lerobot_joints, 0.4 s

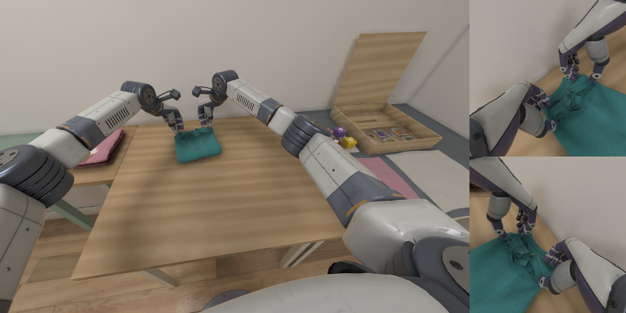R joints 76 17 -60 50 68 -67 10, 746 -94 65, -14 14 -98, 93 36 -8, 30, tips 15 25 124, 21 69 125, 4 69 125, -12 70 121, -27 71 109. L joints 85 11 -82 47 81 -58 21, 744 23 65, -14 -15 -98, -94 33 8, 29, tips 15 -25 124, 21 -69 125, 4 -69 125, -13 -70 122, -27 -71 109. Torso joints 581. Base. Head -18 46. Camera 127 -25 494, 66 -22 -72, -31 -95 0
{"right_j1.pos": 76.3, "right_j2.pos": 16.6, "right_j3.pos": -60.3, "right_j4.pos": 50.5, "right_j5.pos": 68.3, "right_j6.pos": -67.1, "right_j7.pos": 10.0, "right_grip.pos": 31, "right_thumb_x.pos": 14.7, "right_thumb_y.pos": 24.5, "right_thumb_z.pos": 124.3, "right_index_x.pos": 21.2, "right_index_y.pos": 69.3, "right_index_z.pos": 125.3, "right_middle_x.pos": 3.9, "right_middle_y.pos": 69.0, "right_middle_z.pos": 125.0, "right_ring_x.pos": -12.4, "right_ring_y.pos": 69.7, "right_ring_z.pos": 121.3, "right_little_x.pos": -27.4, "right_little_y.pos": 71.5, "right_little_z.pos": 109.4, "left_j1.pos": 85.0, "left_j2.pos": 11.1, "left_j3.pos": -82.0, "left_j4.pos": 47.4, "left_j5.pos": 80.7, "left_j6.pos": -58.2, "left_j7.pos": 21.0, "left_grip.pos": 31, "left_thumb_x.pos": 14.6, "left_thumb_y.pos": -24.7, "left_thumb_z.pos": 124.3, "left_index_x.pos": 21.2, "left_index_y.pos": -69.0, "left_index_z.pos": 125.2, "left_middle_x.pos": 4.0, "left_middle_y.pos": -69.2, "left_middle_z.pos": 125.3, "left_ring_x.pos": -12.8, "left_ring_y.pos": -70.0, "left_ring_z.pos": 121.6, "left_little_x.pos": -27.3, "left_little_y.pos": -71.4, "left_little_z.pos": 109.4, "t1.pos": 581.3, "forward.pos": 0.0, "left.pos": 0.0, "turn_left.pos": 0.0, "pan.pos": -18.0, "tilt.pos": 46.0}

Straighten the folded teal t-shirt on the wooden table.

{"right_j1.pos": 75.2, "right_j2.pos": 21.2, "right_j3.pos": -62.5, "right_j4.pos": 60.5, "right_j5.pos": 65.6, "right_j6.pos": -63.2, "right_j7.pos": 16.0, "right_grip.pos": 34, "right_thumb_x.pos": 14.8, "right_thumb_y.pos": 23.9, "right_thumb_z.pos": 124.3, "right_index_x.pos": 21.2, "right_index_y.pos": 69.8, "right_index_z.pos": 125.3, "right_middle_x.pos": 3.9, "right_middle_y.pos": 70.7, "right_middle_z.pos": 125.0, "right_ring_x.pos": -12.4, "right_ring_y.pos": 71.1, "right_ring_z.pos": 121.3, "right_little_x.pos": -27.4, "right_little_y.pos": 72.9, "right_little_z.pos": 109.4, "left_j1.pos": 85.4, "left_j2.pos": 15.6, "left_j3.pos": -83.9, "left_j4.pos": 57.8, "left_j5.pos": 74.5, "left_j6.pos": -54.5, "left_j7.pos": 29.2, "left_grip.pos": 34, "left_thumb_x.pos": 14.7, "left_thumb_y.pos": -23.2, "left_thumb_z.pos": 124.2, "left_index_x.pos": 21.1, "left_index_y.pos": -70.6, "left_index_z.pos": 125.2, "left_middle_x.pos": 4.0, "left_middle_y.pos": -70.6, "left_middle_z.pos": 125.3, "left_ring_x.pos": -12.8, "left_ring_y.pos": -70.4, "left_ring_z.pos": 121.6, "left_little_x.pos": -27.3, "left_little_y.pos": -72.8, "left_little_z.pos": 109.4, "t1.pos": 581.9, "forward.pos": 0.0, "left.pos": 0.1, "turn_left.pos": 0.0, "pan.pos": -17.9, "tilt.pos": 46.0}
